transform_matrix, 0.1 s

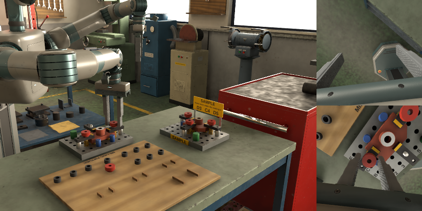R 487 -201 84, 0 0 -100, -96 28 0, 42. L 556 260 272, 0 0 -100, 0 -100 0, 128. Base. Camera 684 -1390 540, -2 95 -31, 100 2 1
right matrix: -0.283 -0.959 -0.001 0.487 -0.959 0.283 0.002 -0.201 -0.001 0.002 -1.000 0.084; gripper: 0.042
left matrix: 1.000 0.001 -0.003 0.556 0.001 -1.000 0.000 0.260 -0.003 0.000 -1.000 0.272; gripper: 0.128
base: 0.000 0.000 0.000

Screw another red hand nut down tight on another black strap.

right matrix: 0.310 -0.951 -0.002 0.487 -0.951 -0.310 0.000 -0.200 -0.001 0.002 -1.000 0.084
left matrix: 1.000 0.001 -0.003 0.556 0.001 -1.000 0.000 0.260 -0.003 0.000 -1.000 0.273
